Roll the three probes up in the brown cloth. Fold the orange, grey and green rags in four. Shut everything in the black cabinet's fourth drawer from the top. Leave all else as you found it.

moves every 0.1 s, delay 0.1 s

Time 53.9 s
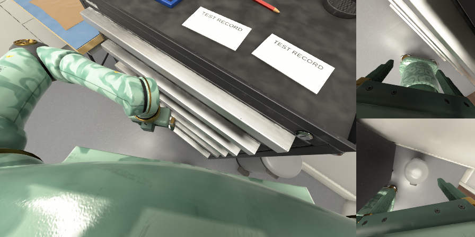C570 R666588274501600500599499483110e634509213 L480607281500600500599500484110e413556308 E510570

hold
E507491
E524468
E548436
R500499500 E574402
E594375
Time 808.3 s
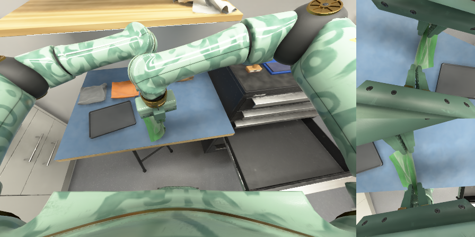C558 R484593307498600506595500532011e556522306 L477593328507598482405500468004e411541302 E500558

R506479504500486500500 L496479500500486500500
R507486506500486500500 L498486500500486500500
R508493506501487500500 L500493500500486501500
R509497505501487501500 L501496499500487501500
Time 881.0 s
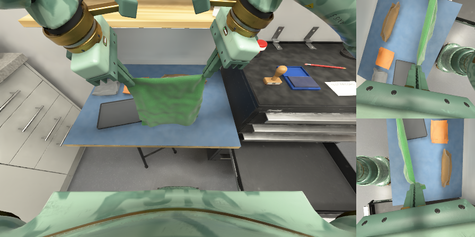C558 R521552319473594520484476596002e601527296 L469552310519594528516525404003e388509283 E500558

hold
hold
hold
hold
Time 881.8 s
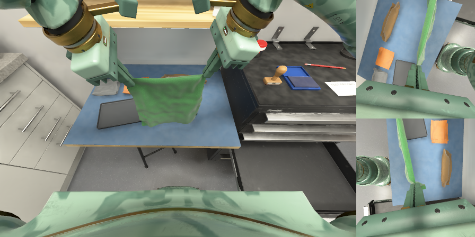C558 R521552319473594520484476596002e601527296 L469552310519594528516525404003e388509283 E500558

hold
hold
hold
R500499502502501500500 L500499505502501500500
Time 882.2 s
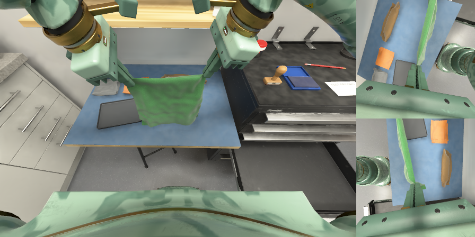C558 R521552319473594520484476596002e601527296 L469552310519594528516525404003e388509283 E500558

R501499506505502500500 L501499512505502501500
R501499511509503500500 L501499519509503501500
R501499515511504501500 L501499524511503501500
R501499517512505501500 L501499527512504501500
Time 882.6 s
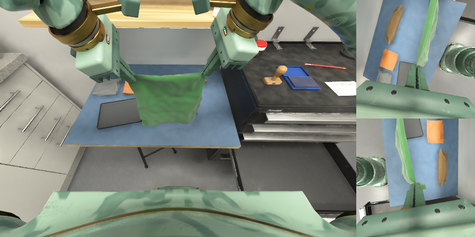C558 R521552321474593527486469594002e601528296 L469552315519592533514531406003e389511284 E500558

R502500517512505501500 L501500526512504502500
R502500518513504501500 L501500527512504502500
R501499520513504500500 L501499527513504502500
R501499520512505500500 L501499526513504501500
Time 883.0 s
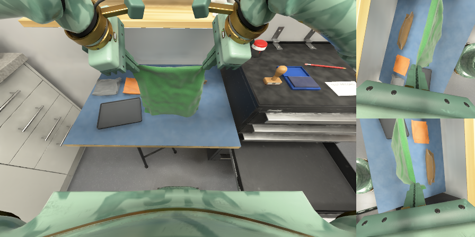C558 R522552329475586544493453588002e601531295 L470552326519586547507547412003e389515286 E500558

R500499521512505501500 L501500526512504501500
R500500521512504501500 L501500526512503501500
R501500521513503501500 L501500526513503501500
R501501522513502500500e497520500 L500501525512502501500
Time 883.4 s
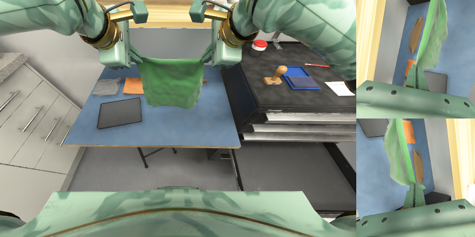C558 R522552338478577560499439579002e600535296 L470552338520577560502561421003e390520288 E500558

R500502524512501500500 L500502525512500500500
R499504525512500500500 L500504525512500500500
R499505524512500500500 L500505524512500500500
R500504521510500500500 L500504520510500499500
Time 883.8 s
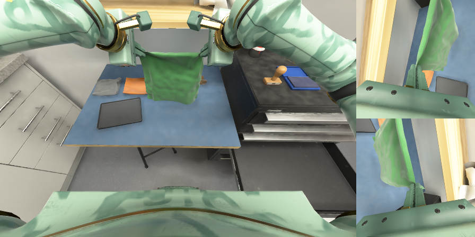C558 R522553349480566573500426567002e599544296 L470553349520566572500574433003e390527290 E500558

R500503515507500500500 L500503514508500499500
R500501507504500501500 L500501506
L500500501
hold
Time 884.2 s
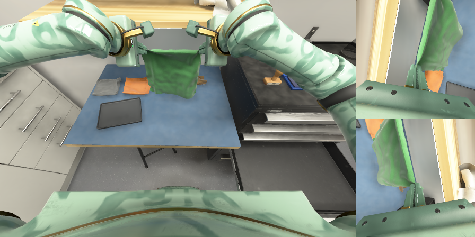C558 R522555355480558579500419559002e599549295 L470555355521558579500581441003e391531290 E500558

hold
hold
R500499500
hold
